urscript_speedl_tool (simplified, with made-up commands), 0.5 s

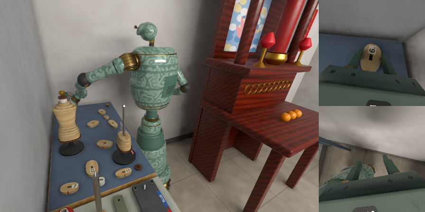R -8 752 1622, -40 87 29, 58 0 81, 62. L -740 655 1200, -67 70 -24, -34 0 94, 54. Base. Camera 1485, 3 42 91, 100 -8 0

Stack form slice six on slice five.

right: speedl(in_tool([0.000, 0.000, 0.000, 0.00, 0.00, 0.00]), a=5)
right: rq_move(111)
left: speedl(in_tool([0.073, 0.014, -0.138, -0.42, -0.01, 0.41]), a=5)
left: rq_move(138)
set_base([0.000, 0.000, 0.000])
